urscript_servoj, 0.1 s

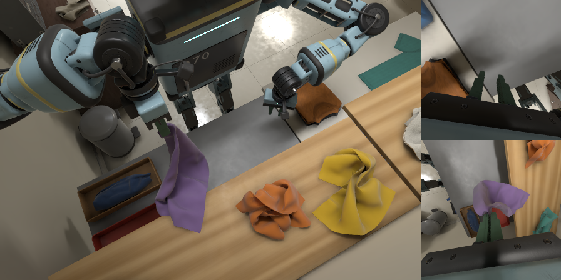R joints 146 54 -90 119 117 -103 -21, 344 -240 541, 25 -1 -97, 97 -1 25, 2. L joints 83 46 -100 133 63 -82 49, 282 171 130, 0 0 -100, -65 -76 0, 26. Torso joints 499. Base. Camera 610 -234 1045, -35 13 -93, 47 88 -6
servoj([2.5421, 0.9428, -1.5674, 2.0763, 2.0378, -1.7896, -0.3735]) # right
rq_move(249) # right
servoj([1.4445, 0.8112, -1.7476, 2.3269, 1.1079, -1.4358, 0.8625]) # left
rq_move(195) # left
set_torso([0.499])
set_base([0.000, 0.000, 0.0000])

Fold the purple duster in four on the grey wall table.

servoj([2.5206, 0.8850, -1.5610, 2.1150, 2.0433, -1.7406, -0.2840]) # right
rq_move(248) # right
